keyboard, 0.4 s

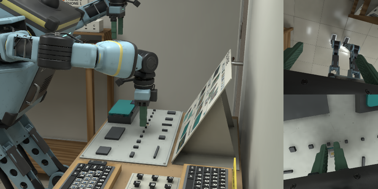R 12 514 1373, 0 100 0, 12 0 99, 14. L -102 300 1893, 0 100 0, -17 0 -98, 110. Base. Camera 1405, 0 29 96, 100 -1 0

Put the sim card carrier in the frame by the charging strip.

R> a61 r16 w48 q2 x14
